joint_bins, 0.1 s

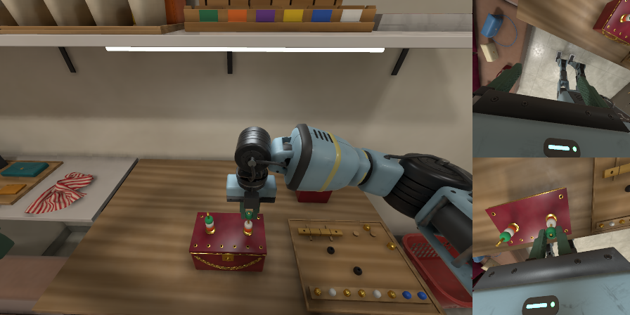R joints 97 26 -81 102 -98 97 -96, 452 -81 990, 0 0 -100, -15 -99 0, 20. L joints 132 69 -75 130 -56 112 -111, 289 301 1205, 0 0 -100, 0 -100 0, 110. Torso joints 475. Base. Head -7 37. Camera 152 -10 1409, 79 -10 -60, -12 -99 0

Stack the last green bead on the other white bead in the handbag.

126 128 126 128 125 126 128 0 128 128 128 128 128 128 128 255 128 128 128 128 128 128
